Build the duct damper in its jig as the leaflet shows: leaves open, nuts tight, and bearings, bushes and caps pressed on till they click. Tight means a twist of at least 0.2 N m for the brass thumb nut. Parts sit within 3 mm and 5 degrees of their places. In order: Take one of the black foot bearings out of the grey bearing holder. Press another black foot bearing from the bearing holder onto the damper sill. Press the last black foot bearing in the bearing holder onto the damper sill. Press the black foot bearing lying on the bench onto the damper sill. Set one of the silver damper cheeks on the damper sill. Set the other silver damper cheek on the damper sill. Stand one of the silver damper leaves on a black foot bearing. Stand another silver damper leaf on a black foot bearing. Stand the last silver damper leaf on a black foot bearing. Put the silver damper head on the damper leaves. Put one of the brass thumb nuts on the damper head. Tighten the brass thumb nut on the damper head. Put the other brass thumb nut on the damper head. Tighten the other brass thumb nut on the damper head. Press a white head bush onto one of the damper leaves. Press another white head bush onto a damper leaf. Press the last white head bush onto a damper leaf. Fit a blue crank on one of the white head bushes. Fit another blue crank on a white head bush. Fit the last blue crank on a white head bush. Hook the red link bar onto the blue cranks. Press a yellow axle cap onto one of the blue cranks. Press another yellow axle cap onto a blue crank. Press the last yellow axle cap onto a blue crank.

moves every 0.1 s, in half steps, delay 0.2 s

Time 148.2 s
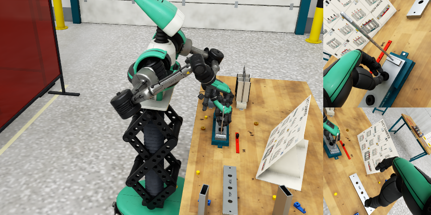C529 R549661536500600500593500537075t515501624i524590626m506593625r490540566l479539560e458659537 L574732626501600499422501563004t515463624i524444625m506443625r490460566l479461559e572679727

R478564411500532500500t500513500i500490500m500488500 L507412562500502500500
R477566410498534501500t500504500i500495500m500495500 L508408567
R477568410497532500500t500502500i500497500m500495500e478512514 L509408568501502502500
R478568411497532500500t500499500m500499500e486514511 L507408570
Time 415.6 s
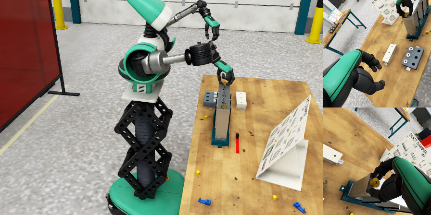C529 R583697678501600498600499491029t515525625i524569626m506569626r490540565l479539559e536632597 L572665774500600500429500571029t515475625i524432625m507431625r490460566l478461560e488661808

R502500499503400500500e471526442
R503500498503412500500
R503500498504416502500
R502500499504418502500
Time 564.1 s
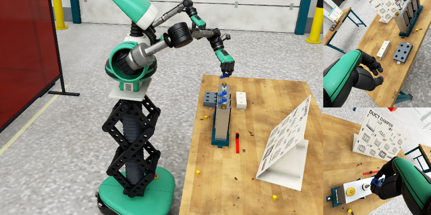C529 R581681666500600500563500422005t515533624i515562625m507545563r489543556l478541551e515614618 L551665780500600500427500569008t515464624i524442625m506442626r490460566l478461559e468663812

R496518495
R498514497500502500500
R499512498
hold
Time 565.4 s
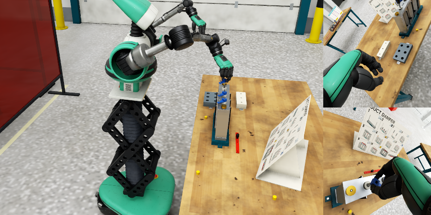C529 R581687665502600501564499423005t515533624i515562625m507545563r489543556l478541551e516616616 L551665780500600500427500569008t515464624i524442625m506442626r490460566l478461559e468663812

R499506498e507518490
R500506497e506514491
R502506499
R500508500
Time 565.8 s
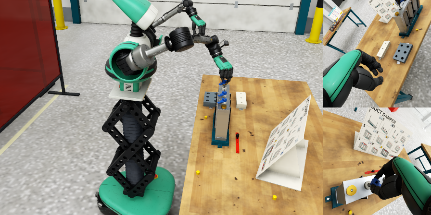C529 R581689665502600501564499423005t515533624i515562625m507545563r489543556l478541551e517619615 L551665781500600500427500569008t515464624i524442625m506442626r490460566l478461559e468663812

R498508501
R498508501
R500508500
R500506500
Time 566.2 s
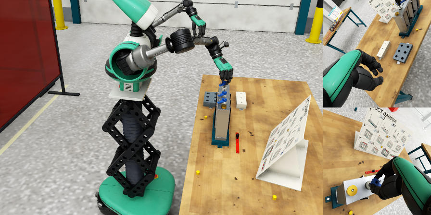C529 R581691665502600501564499423005t515533624i515562625m507545563r489543556l478541551e518620615 L551665780500600500427500569008t515464624i524442625m506442626r490460566l478461559e468663812

R500506500
R500506500
R500508500
R500510500
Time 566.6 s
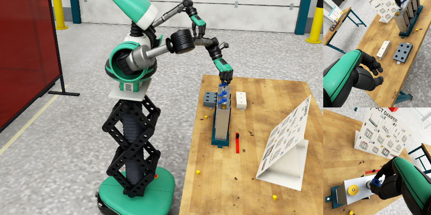C529 R581692665502600501564499423005t515533624i515562625m507545563r489543556l478541551e518620615 L551665780500600500427500569008t515464624i524442625m506442626r490460566l478461559e468663812

R500510500
R500510500
R500508500
R500508500
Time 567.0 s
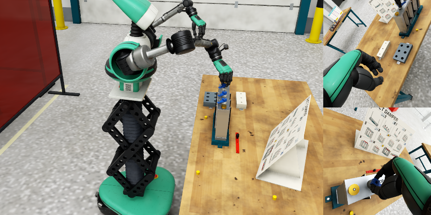C529 R581694665502600501564499423005t515533624i515562625m507545563r489543556l478541551e519621615 L551665780500600500427500569008t515464624i524442625m506442626r490460566l478461559e468663812

hold
R501502502
hold
R500500500t502509498i501492498
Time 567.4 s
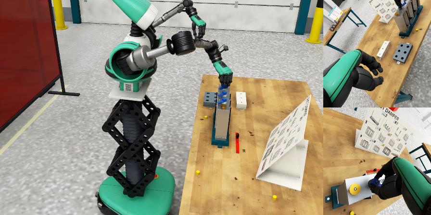C529 R581695665502600501564499423005t515533624i515562625m507545563r489543556l478541551e519622615 L551665780500600500427500569008t515464624i524442625m506442626r490460566l478461559e468663812

hold
hold
hold
Rt501506498i501494498
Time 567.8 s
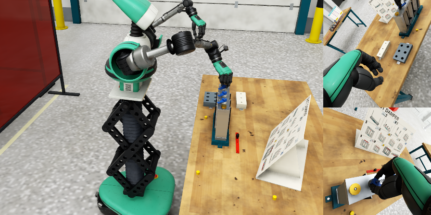C529 R581695665502600501564499423005t516534624i515562625m507545563r489543556l478541551e519622615 L551665780500600500427500569008t515464624i524442625m506442626r490460566l478461559e468663812

Rt500502499i500498499
Rt500499500i500501500
Rt500499500i500501500
Rt500498500i500502500
Rt500498500i500502500
Rt500496500i500504500
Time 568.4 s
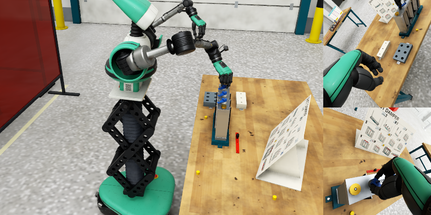C529 R581695665502600501564499423008t515532624i515564625m507545563r489543556l478541551e519622615 L551665780500600500427500569008t515464624i524442625m506442626r490460566l478461559e468663812

Rt500495500i500502500m500499504r500499504l501498502
Rm500500506l501498505
Rm499500506r501497504l501498505
Rm499499506r500499505l500500502
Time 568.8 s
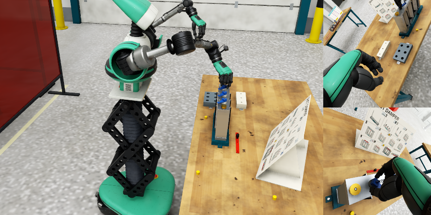C529 R581695665502600501564499423014t515527624i515567625m507544567r490542559l479540553e519622615 L551665780500600500427500569008t515464624i524442625m506442626r490460566l478461559e468663812

Rr500499505l500500502
Rm500499503r500501503
Rm500500502r500500502l501499502
Rm500501502l501500502
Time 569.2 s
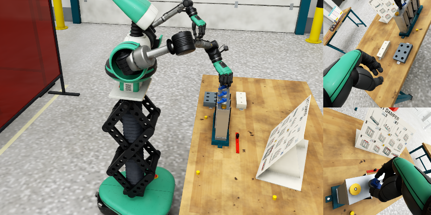C529 R581695665502600501564499423014t515526624i515567625m506543573r490540565l479539557e519622615 L551665780500600500427500569008t515464624i524442625m506442626r490460566l478461559e468663812

hold
hold
Rl500500501
hold
R498500501
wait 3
R500492500 L503502490500506500500t500506500i500494500m500495500
R500482500 L508506477500512500500t500509500i500491500m500491500
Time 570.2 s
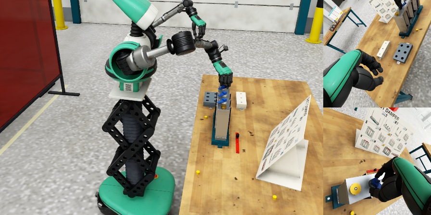C529 R581695665502600501564499423014t515526624i515567625m506544574r490540566l479539559e519622615 L551665780500600500428500569008t515465624i524442625m506442626r490460566l478461559e468663812

R500466497500498500500 L515512456500524500500
R498452494 L523518438500534500500
R491436484500494500500e476466478 L529524418500546500500
R485424474500486500500e466460461 L533530405499554498500
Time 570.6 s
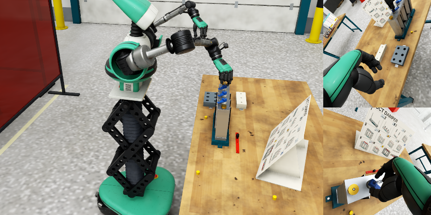C529 R580689665502600501565499424014t515526624i515567625m506544574r490540566l479539559e517620614 L554668772500600500440500580025t515473624i524433625m506433626r490460566l478461559e472660812

R476414461501478502500e453460440 L536532395497558500500
R466412448501472502500 L537532392497560500500
R461412439501468502500 L537532392499560498500
R458418431498466501500 L538530391499560498500
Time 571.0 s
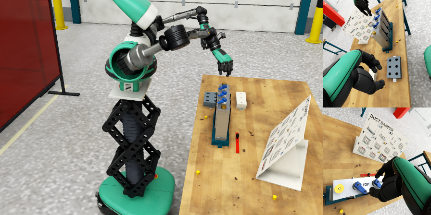C529 R575671657502600501575499434014t515526624i515567625m506544574r490540566l479539559e508611602 L562674751500600500478500598026t515473624i524433625m506433626r490460566l478461559e489650810

R452434426498466501500 L538532391499560498500
R448452421500466503500e416516408 L538532394499560498500e609458428
R444470412501464502500e409534406 L537532397499558498500
R439486406500464503500e402554406 L536528398499556498500
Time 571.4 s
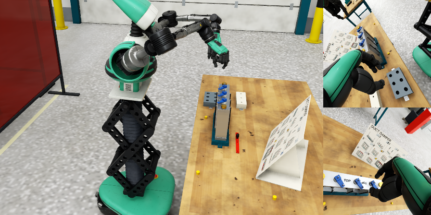C529 R566657641502600501590499455014t515526624i515567625m506544574r490540566l479539559e491612582 L570681728500600500523500597026t515473624i524433625m506433626r490460566l478461559e512640798

R435494401500464503500e399570416 L530526410499550498500
R433500401500466503500 L523522428500540500500
R434498402501466502500 L517512452499526498500
R434500402500464503500 L508508474499516498500
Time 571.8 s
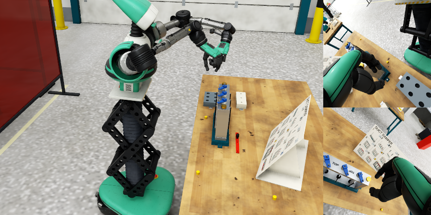C529 R552655620501600501598499480014t515526624i515567625m506544574r490540566l479539559e470626563 L577687709500600500556500583026t515473624i524433625m506433626r490460566l478461559e530637779

R434500402500464503500 L503504490
R435500404498464501500
R437506403498464501500
R437514403500464503500
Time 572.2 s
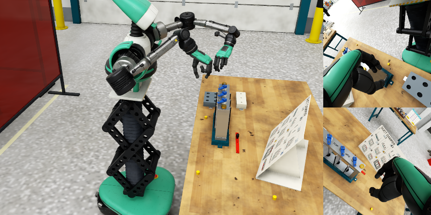C529 R538655599501600501600499507014t515526624i515567625m506544574r490540566l479539559e449647557 L578688705500600500562500578026t515473624i524433625m506433626r490460566l478461559e533638774

R438524404500466503500e445572514 L500498500
R441530409501466502500e462566516
R451532422501470502500
R460530437500476503500
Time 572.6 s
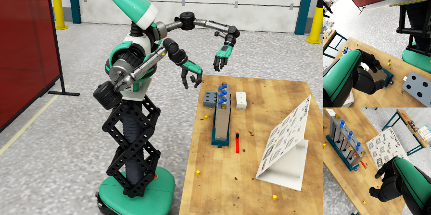C529 R525660578501600500595499532014t515526624i515567625m506544574r490540566l479539559e437664560 L578688705500600500562500578026t515473624i524433625m506433626r490460566l478461559e533638775

R473520458498484501500
R485512476498490501500
R493506488
hold
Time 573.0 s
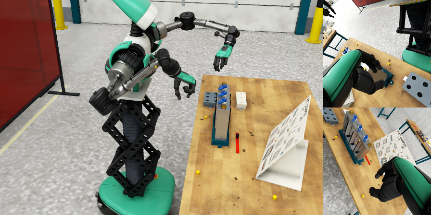C529 R519665568501600500590499544014t515526624i515567625m506544574r490540566l479539559e433669562 L578688705500600500562500578026t515473624i524433625m506433626r490460566l478461559e533638775

R500500500
hold
B500500499
B503499492
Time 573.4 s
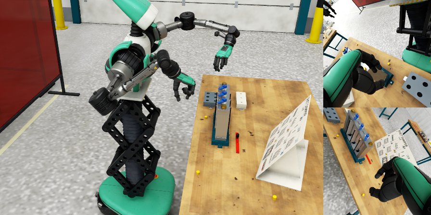C529 R519665568500600500590500544014t515526624i515567625m506544574r490540566l479539559e433669562 L578688705500600500562500578026t515473624i524433625m506433626r490460566l478461559e533638775

B509497480
B515494465
B520491452
B524489441
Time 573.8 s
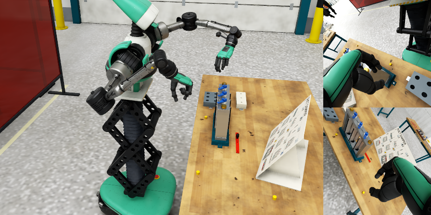C529 R513665561500600499593500537014t515526624i515567625m506544574r490540566l479539559e429669562 L583688694500600499568500573026t515473624i524433625m506433626r490460566l478461559e541638768

B527488433
B529487428
B530486426
B529486427
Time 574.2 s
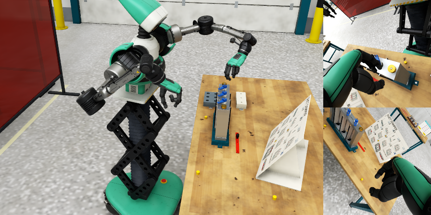C529 R501665547500600500598500521014t515526624i515567625m506544574r490540566l479539559e416669562 L592688665500600500580500561026t515473624i524433625m506433626r490460566l478461559e566638744

B527488433
B524489441
B520491452
B514494465
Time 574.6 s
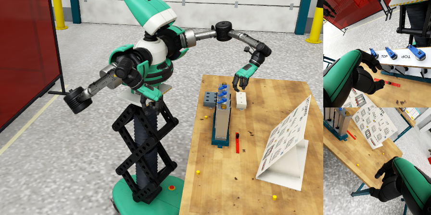C529 R483665533500600500600500501014t515526624i515567625m506544574r490540566l479539559e403669565 L596688631500600500590500544026t515473624i524433625m506433626r490460566l478461559e585638713

B508497480
hold
hold
hold
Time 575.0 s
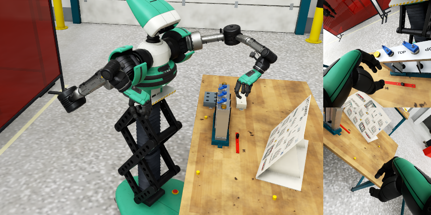C529 R475665529500600500600500494014t515526624i515567625m506544574r490540566l479539559e398669567 L595688619500600500593500537026t515473624i524433625m506433626r490460566l478461559e591638702

hold
R500500497
hold
hold
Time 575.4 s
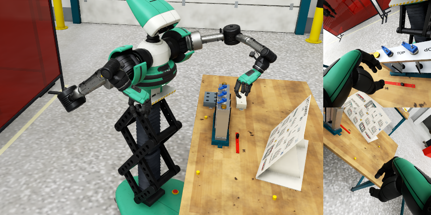C529 R476665530500600500600500494014t515526624i515567625m506544574r490540566l479539559e398669567 L595688620500600500593500537026t515473624i524433625m506433626r490460566l478461559e591638702

hold
L498508501
L500522500
L499542498
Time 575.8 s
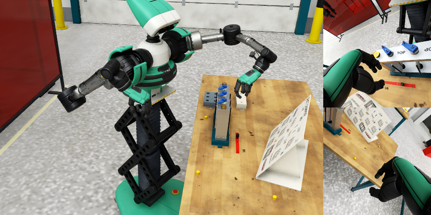C529 R476665530500600500600500494014t515526624i515567625m506544574r490540566l479539559e398669567 L595689620500600500593500537026t515473624i524433625m506433626r490460566l478461559e591638702

L498560497500502500500
L499582498e504528492
L499596498e504534489
L499604498e503538488
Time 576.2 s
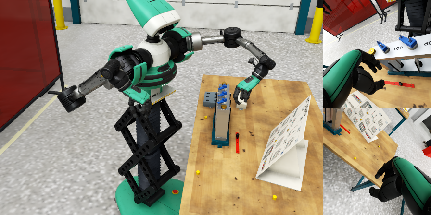C529 R476665530500600500600500494014t515526624i515567625m506544574r490540566l479539559e398669567 L595701619500600500593500536026t515473624i524433625m506433626r490460566l478461559e591643701

L499608498e502544486
L500600500e501542484
L500598503e500546483
L498580501e498536484
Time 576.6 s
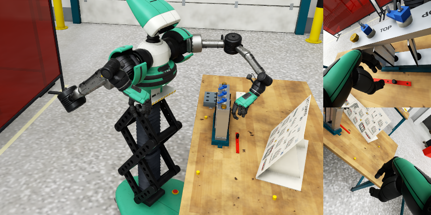C529 R476665530500600500600500494014t515526624i515567625m506544574r490540566l479539559e398669567 L595724619500600500593500536026t515473624i524433625m506433626r490460566l478461559e592652698

L498562501e498528487
L500540500e498518491
L500524500
L500510500
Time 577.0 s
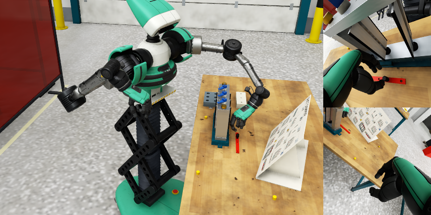C529 R476665530500600500600500494014t515526624i515567625m506544574r490540566l479539559e398669567 L595738619500600500593500536026t515473624i524433625m506433626r490460566l478461559e591659695

hold
hold
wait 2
L502502499500502500500
L503506498
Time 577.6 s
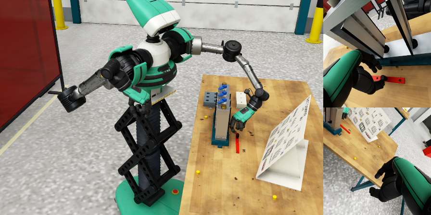C529 R476665530500600500600500494014t515526624i515567625m506544574r490540566l479539559e398669567 L595739619500600500593500536026t515473624i524433625m506433626r490460566l478461559e591659695

L503516498
L503524498
L502528499
L502526499
